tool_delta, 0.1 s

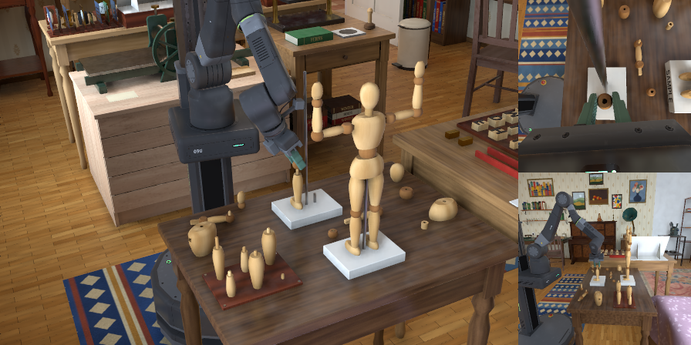R 66 735 1456, 43 87 24, 49 0 -87, 25. Base. Camera 1638, -2 46 89, 100 5 0

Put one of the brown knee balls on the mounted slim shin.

R497500505500500500490 B500500500
